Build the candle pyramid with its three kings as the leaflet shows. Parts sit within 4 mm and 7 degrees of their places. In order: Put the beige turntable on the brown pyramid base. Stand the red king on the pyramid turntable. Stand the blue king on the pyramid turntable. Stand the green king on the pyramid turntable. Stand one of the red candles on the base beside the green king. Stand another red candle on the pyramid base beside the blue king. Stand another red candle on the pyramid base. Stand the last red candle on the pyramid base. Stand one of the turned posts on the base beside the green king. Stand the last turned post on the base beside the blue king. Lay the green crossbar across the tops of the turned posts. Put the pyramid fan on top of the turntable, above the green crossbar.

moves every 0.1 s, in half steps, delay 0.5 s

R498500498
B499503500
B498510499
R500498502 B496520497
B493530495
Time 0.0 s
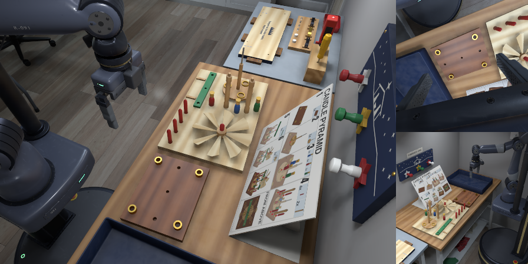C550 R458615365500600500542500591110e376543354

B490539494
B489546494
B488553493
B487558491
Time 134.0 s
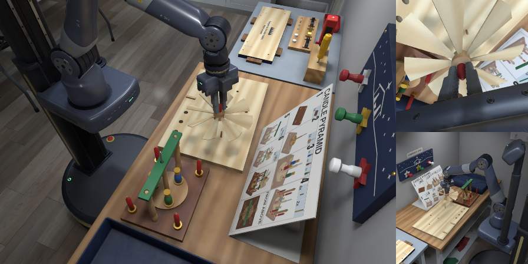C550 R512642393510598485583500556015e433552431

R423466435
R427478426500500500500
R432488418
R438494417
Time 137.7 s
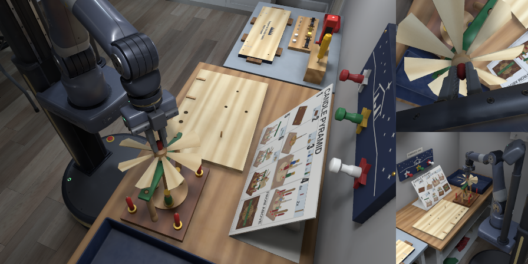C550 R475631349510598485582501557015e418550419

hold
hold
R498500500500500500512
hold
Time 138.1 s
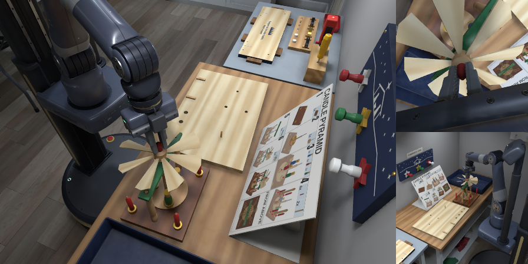C550 R475632349510598485582501557015e418550419

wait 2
R498488502500500500540
R497472506500500500540
R487456516500500500540
R473450532500500500540
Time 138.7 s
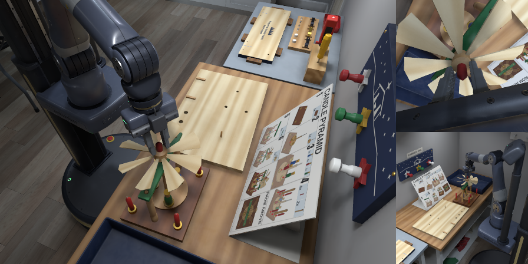C550 R475632349510598485582501557027e418550419

R458446548500500500540
R448450559500500500540
R445458566500500500539
R444468570
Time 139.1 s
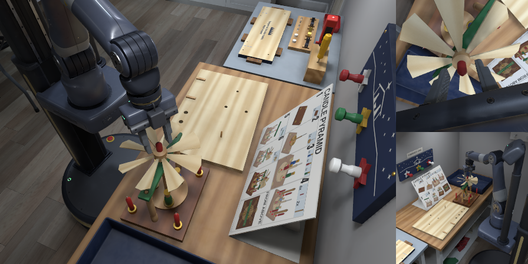C550 R474627351509598485582501557053e416549421

R447474568
R454476560
R462480549
R472484538
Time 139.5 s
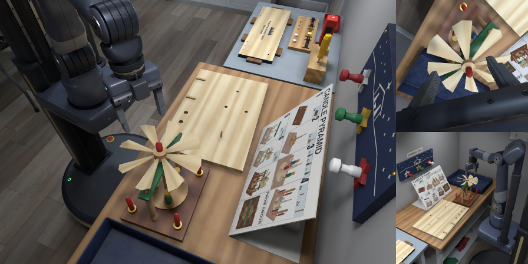C550 R464617363510598485582501557089e404544435

R482490523
R491494509
R498498502
hold
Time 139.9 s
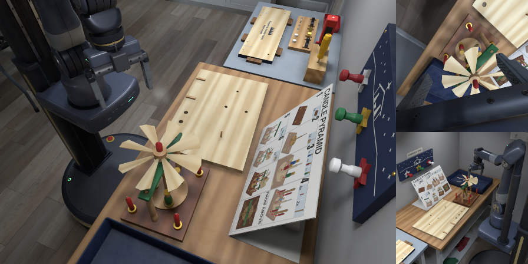C550 R454612376510598484582501557110e393543448

hold
hold
hold
R500502498
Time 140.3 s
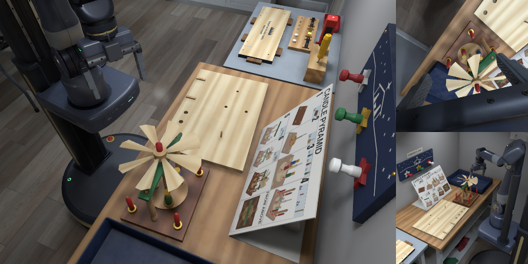C550 R451610379510598485582501557110e390543451

hold
hold
hold
hold
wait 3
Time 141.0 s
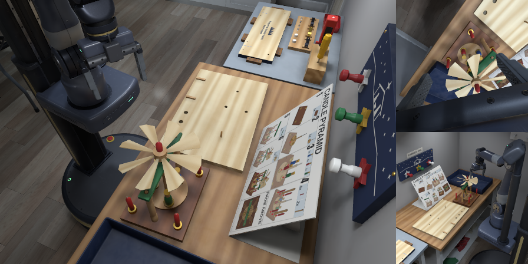C550 R452610379510598485582501557110e391543451

hold
hold
hold
hold
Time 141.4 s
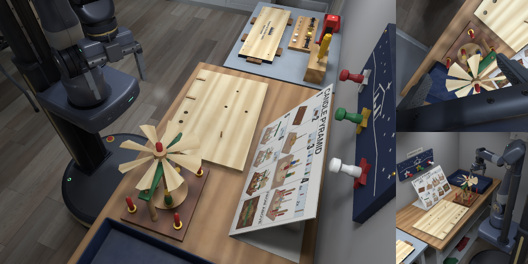C550 R452610379510598485582501557110e391543451

hold
hold
hold
hold
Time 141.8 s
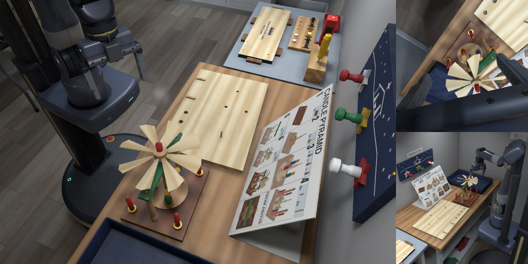C550 R452610379510598485582501557110e391543451

done
